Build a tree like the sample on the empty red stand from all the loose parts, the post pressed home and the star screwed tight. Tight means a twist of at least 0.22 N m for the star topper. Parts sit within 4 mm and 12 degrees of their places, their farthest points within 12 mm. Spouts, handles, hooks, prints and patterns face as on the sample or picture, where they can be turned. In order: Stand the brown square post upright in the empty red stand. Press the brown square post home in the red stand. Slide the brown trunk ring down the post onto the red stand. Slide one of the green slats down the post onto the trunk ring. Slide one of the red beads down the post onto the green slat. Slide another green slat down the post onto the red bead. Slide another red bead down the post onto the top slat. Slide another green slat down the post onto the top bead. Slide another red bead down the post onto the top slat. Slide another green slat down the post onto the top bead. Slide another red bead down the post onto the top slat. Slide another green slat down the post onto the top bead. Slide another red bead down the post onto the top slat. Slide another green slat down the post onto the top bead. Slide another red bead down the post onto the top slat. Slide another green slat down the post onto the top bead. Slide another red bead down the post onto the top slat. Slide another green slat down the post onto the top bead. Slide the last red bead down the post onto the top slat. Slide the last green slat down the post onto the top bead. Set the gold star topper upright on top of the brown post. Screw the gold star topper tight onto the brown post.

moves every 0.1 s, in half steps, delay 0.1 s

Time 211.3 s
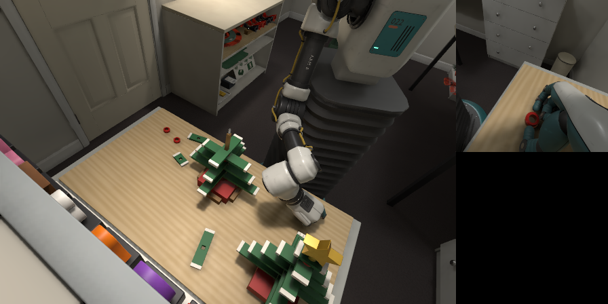C550 R576659329520593531583500445015t517526607i518567608m506544574r490540566l479539559e564622401

Rt500502500i500495500
Ri501495500
Rt500501499i500498499
Rt501504498i501496498m500500497r500500497l500500498
Rt501507497i501494496
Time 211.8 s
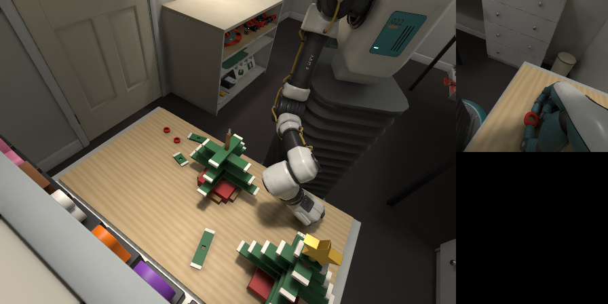C550 R576659329520593531583500445011t517527606i518563608m506544574r490540566l479539559e564622401

Rm500500497r500500497l501500497
R502496501t500508497i501491496m500500497r500500497
R502486501m500500497l501501498
R502472501t500507497m500500497r500500497l500500498
R491452501m500500497l500500498
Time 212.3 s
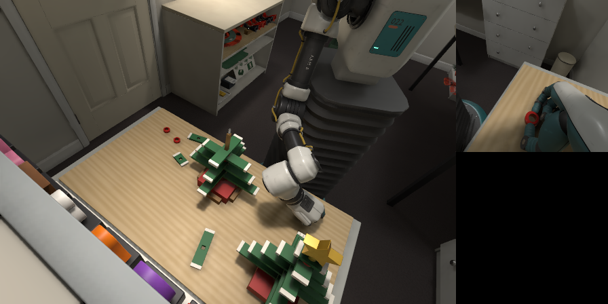C550 R576658329520593531583500445009t517529606i518563608m507544568r490540561l479540555e564622401

R472432501499498497500m500500497r500501497l500500498
R448418498
R427418495m500500497r500501498l500501498
R416420497
R413424499
